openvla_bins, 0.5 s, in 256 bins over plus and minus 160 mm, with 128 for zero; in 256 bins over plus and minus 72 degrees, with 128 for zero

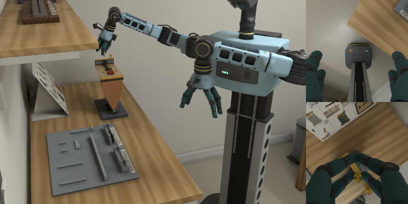R -288 -284 1855, -40 78 48, 28 -40 87, 0, tips 18 -7 130, 19 6 131, -19 14 131, -19 -12 132. L 170 20 1193, 1 91 41, -79 -24 56, 112, tips 19 66 131, 19 -66 131, -19 -66 131, -19 66 131. Base. Camera 822, -1 -91 -41

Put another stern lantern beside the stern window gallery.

128 135 131 129 128 127 0 128 128 128 128 128 128 128 128 128 128 128 128 128 128 128 128 128 128 255 128 128 128 128 128 128 128 128 128 128 128 128 128 128 128
